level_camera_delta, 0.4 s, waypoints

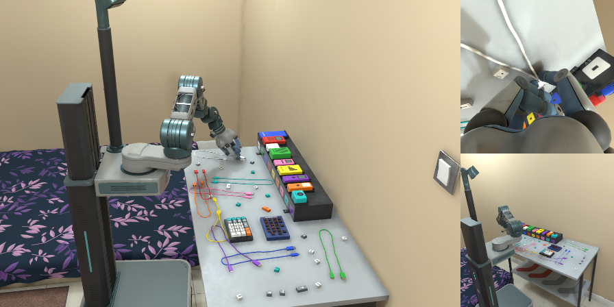R 56 1091 2076, 54 84 1, 84 -54 -4, 0, tips 0 21 128, 16 0 160, 0 -19 96, -10 0 158. Base. Camera 1115, 1 46 89, 100 -2 0

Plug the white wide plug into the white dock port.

R500500500500499500500t500506493i507500498m500495502r489500500 B500500500
